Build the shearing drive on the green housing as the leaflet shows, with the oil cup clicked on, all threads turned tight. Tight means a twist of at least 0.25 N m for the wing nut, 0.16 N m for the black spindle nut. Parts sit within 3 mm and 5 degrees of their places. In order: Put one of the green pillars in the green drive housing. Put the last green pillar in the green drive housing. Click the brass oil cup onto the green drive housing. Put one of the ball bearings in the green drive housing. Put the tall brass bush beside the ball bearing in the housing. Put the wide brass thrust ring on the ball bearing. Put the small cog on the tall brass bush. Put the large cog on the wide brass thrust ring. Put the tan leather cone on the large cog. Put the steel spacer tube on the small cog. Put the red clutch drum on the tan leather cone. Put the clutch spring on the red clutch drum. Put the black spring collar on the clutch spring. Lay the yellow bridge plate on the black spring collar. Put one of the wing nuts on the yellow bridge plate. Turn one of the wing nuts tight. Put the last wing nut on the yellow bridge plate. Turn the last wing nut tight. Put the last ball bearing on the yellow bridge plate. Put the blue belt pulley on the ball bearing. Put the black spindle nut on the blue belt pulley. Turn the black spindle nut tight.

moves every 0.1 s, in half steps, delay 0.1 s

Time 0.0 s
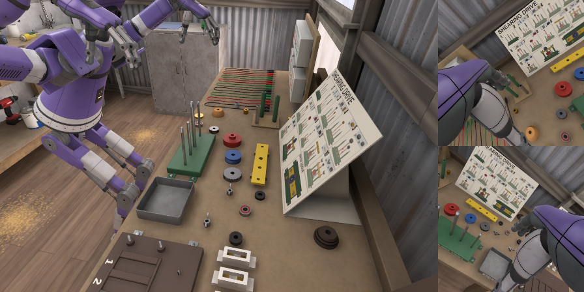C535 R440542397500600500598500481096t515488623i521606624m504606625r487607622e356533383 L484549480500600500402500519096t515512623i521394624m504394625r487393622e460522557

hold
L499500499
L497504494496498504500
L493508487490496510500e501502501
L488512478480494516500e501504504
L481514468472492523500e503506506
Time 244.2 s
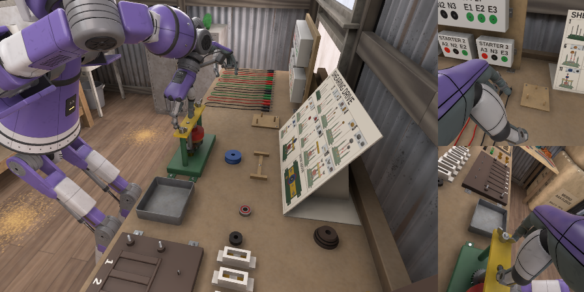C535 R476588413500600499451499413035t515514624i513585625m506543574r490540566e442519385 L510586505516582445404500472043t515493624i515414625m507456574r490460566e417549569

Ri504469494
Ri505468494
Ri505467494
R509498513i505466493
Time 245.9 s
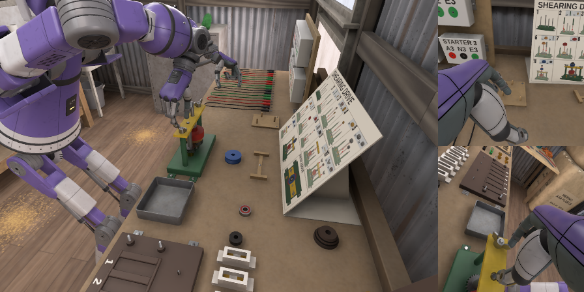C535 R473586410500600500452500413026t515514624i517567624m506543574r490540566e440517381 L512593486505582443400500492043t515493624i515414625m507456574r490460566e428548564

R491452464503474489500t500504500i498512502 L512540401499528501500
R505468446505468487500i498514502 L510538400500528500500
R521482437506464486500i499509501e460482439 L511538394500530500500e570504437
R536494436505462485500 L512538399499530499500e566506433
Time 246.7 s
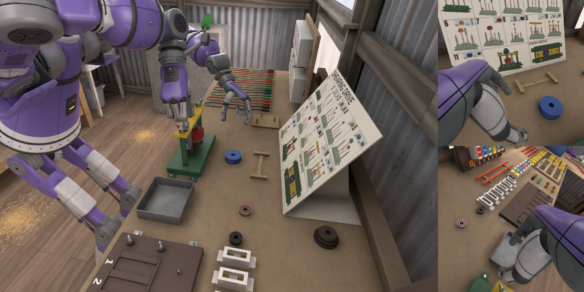C535 R482577389516598511497511401026t515518624i515575625m506543574r490540566e426510359 L516609444480582446406499534043t515493624i515414625m507456574r490460566e456551538

R543508441505462485500e464546432 L510534406500528497500
R539514445505464485500 L508526430500520497500
R539520445505464485500 L504518452500514500500
R538522450506464483500 L504506477
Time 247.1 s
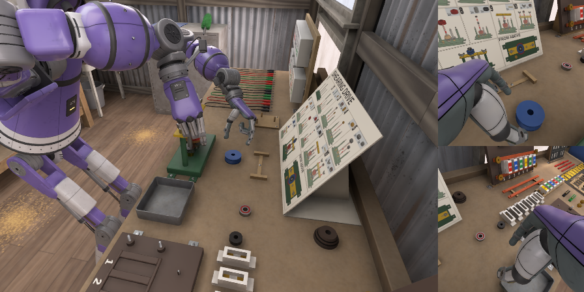C535 R492580377522596519524514404026t515518624i515575625m506543574r490540566e419518346 L517616427471582451413500550043t515493624i515414625m507456574r490460566e464560521

R537532455508464485500
R535540456505462485500
R534546457505462485500
R534550463506464483500
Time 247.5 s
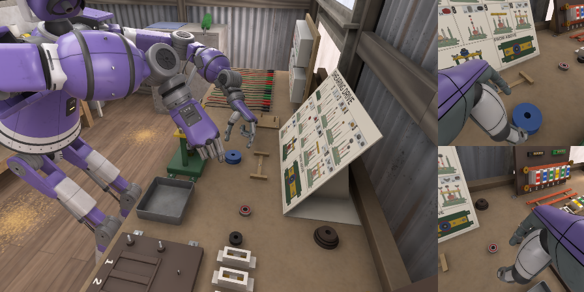C535 R499586368525592529551513415026t515518624i515575625m506543574r490540566e411527337 L518617425470582451414499551043t515493624i515414625m507456574r490460566e465562518

R534554466508464485500
R532560467508464485500
R534564469508464485500e496540490
R532566470506464486500e506534497
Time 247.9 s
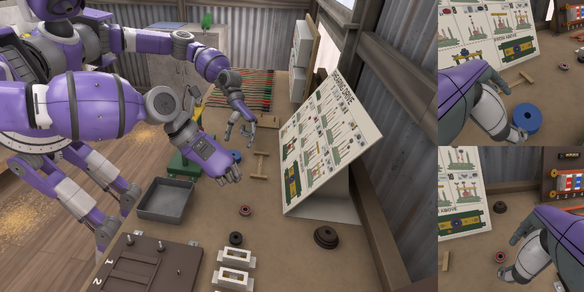C535 R506598361525588540573510432026t515518624i515575625m506543574r490540566e407537332 L518617425470582451414499551043t515493624i515414625m507456574r490460566e465562518

R532564473505464485500
R531562474506466486500
R531554474506470486500
R525544477505476487500
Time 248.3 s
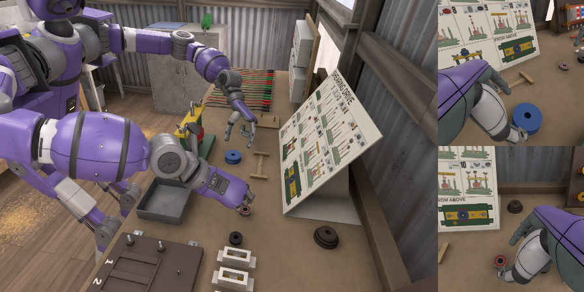C535 R512611356521584550588505453026t515518624i515575625m506543574r490540566e409545332 L518617425470582451414499551043t515493624i515414625m507456574r490460566e465562518

R519536482503480489500
R512522489502488493500
hold
hold
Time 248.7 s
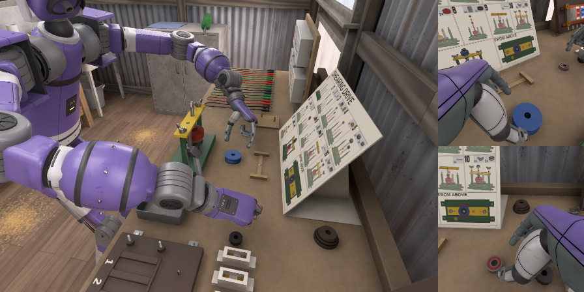C535 R516617353520582554593501464026t515518624i515575625m506543574r490540566e412556333 L518617425470582451414499551043t515493624i515414625m507456574r490460566e465562518

hold
R501502501
R503508509
R506516519
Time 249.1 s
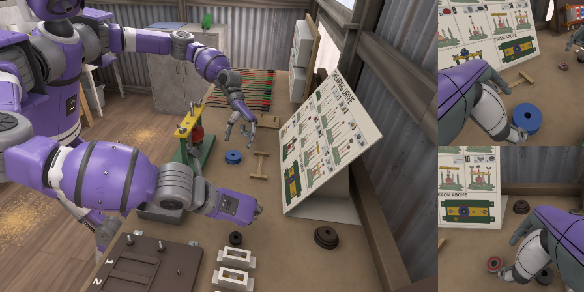C535 R516617353520582554593500464026t515518624i515575625m506543574r490540566e412556333 L518617425470582451414499551043t515493624i515414625m507456574r490460566e465562518

R510526531
R512534536
R508532526
R504526513t500504500i500498500
